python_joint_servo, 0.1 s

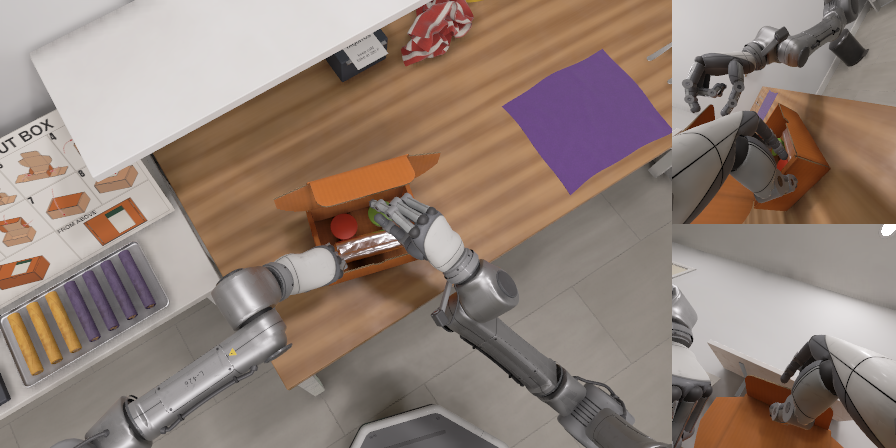R joints 10 12 -31 115 -36 -6 54, 589 -4 220, 77 59 -25, 23 11 97, 20, tips 14 25 134, 17 74 135, 7 47 80, -11 43 72. L joints 44 59 -54 128 64 -44 -22, 564 108 82, 38 -13 -92, 0 99 -14, 14, tips 15 -30 134, 17 -73 136, 7 -48 71, -11 -45 65. Torso joints 719. Base. Camera 281 128 1136, 32 -6 -95, -27 -96 -3
right.servo_j([0.172, 0.207, -0.542, 2.016, -0.632, -0.101, 0.950])
right.gripper.move(0.020)
right.move_thumb(0.014, 0.025, 0.134)
right.move_index(0.017, 0.074, 0.135)
right.move_middle(0.007, 0.047, 0.080)
right.move_ring(-0.011, 0.043, 0.072)
left.servo_j([0.763, 1.034, -0.948, 2.235, 1.113, -0.770, -0.386])
left.gripper.move(0.014)
left.move_thumb(0.015, -0.030, 0.134)
left.move_index(0.017, -0.073, 0.136)
left.move_middle(0.007, -0.048, 0.071)
left.move_ring(-0.011, -0.045, 0.065)
torso.move(0.719)
base.move(0.000, 0.000, 0.000)

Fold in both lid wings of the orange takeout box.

right.servo_j([0.215, 0.354, -0.485, 1.992, -0.540, 0.047, 0.985])
right.gripper.move(0.021)
right.move_index(0.016, 0.076, 0.135)
right.move_ring(-0.011, 0.043, 0.071)
left.servo_j([0.805, 1.069, -0.930, 2.241, 1.203, -0.758, -0.446])
left.gripper.move(0.020)
left.move_thumb(0.014, -0.025, 0.134)
left.move_index(0.016, -0.076, 0.136)
left.move_middle(0.007, -0.045, 0.076)
left.move_ring(-0.011, -0.044, 0.071)
